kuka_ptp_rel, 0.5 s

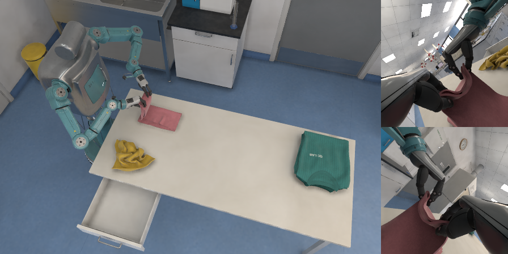R joints 41 36 -61 127 8 -53 46, 456 -20 994, 40 30 -86, 69 52 50, 1, tips 14 34 126, 21 51 125, 5 50 127. L joints 56 50 -77 130 4 -46 64, 456 66 995, 41 -30 -86, -69 51 -51, 0, tips 16 -36 126, 21 -51 126, 2 -51 125. Torso joints 349. Base. Camera 1157 -1057 2678, -18 49 -85, 95 30 -3

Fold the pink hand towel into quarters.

R: PTP_REL {A1 7.55, A2 -2.91, A3 -0.99, A4 -8.14, A5 11.28, A6 -2.86, A7 -4.13}
R: GRIP(0.0)
L: PTP_REL {A1 8.44, A2 -4.11, A3 -2.52, A4 -8.36, A5 14.88, A6 -1.02, A7 -6.47}
L: GRIP(0.0)
SET_base({forward 0.3, left 0.0, turn_left 0.00})
